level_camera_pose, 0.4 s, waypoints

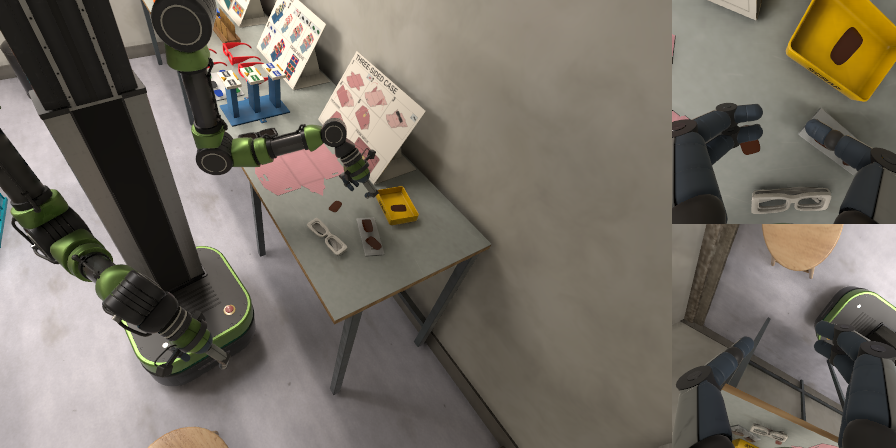R -214 851 323, 10 99 1, -94 10 32, 67, tips 0 -43 145, 12 42 146, -12 41 146. L 153 881 886, 25 96 12, 67 -8 -74, 42, tips 0 30 129, 12 -29 131, -12 -29 130. Base. Camera 949, 6 76 65, 100 -8 0
R446713331510599501406510532067t500500500i500500500m500500500 L538720472525596512567492426042t500500500i500500500m500500500 B500500500

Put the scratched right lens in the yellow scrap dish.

R446713331510599501406510532068t500499500m500501500 L519723471500600499588499453042
